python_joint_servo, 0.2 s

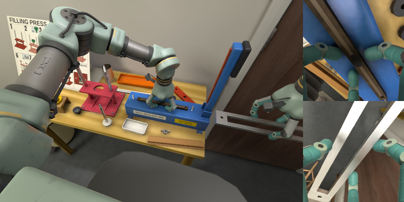R joints 101 53 -97 116 -118 108 -155, 442 -259 1070, 0 0 -100, 100 5 0, 68, tips 0 -44 147, 36 20 146, -36 20 146. L joints 97 21 -119 92 -105 74 50, 516 100 936, 0 0 -100, 100 5 0, 39, tips 0 28 132, 23 -14 132, -24 -13 132. Torso joints 443. Base. Head 17 50. Camera 101 21 1473, 61 19 -77, 29 -96 0
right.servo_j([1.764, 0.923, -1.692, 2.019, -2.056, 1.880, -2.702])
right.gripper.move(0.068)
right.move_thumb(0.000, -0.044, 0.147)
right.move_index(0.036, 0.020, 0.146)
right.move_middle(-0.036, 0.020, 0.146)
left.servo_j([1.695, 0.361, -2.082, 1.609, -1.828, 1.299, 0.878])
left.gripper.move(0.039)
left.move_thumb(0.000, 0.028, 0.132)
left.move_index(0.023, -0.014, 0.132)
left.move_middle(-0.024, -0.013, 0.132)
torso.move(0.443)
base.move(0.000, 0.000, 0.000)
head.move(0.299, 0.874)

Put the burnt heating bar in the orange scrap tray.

right.servo_j([1.765, 0.923, -1.692, 2.018, -2.055, 1.881, -2.703])
right.gripper.move(0.052)
right.move_thumb(0.000, -0.034, 0.144)
right.move_index(0.030, 0.013, 0.145)
right.move_middle(-0.030, 0.013, 0.145)
left.servo_j([1.695, 0.361, -2.082, 1.609, -1.829, 1.299, 0.879])
left.gripper.move(0.025)
left.move_thumb(0.000, 0.020, 0.132)
left.move_index(0.016, -0.010, 0.132)
left.move_middle(-0.017, -0.009, 0.132)
head.move(0.297, 0.873)
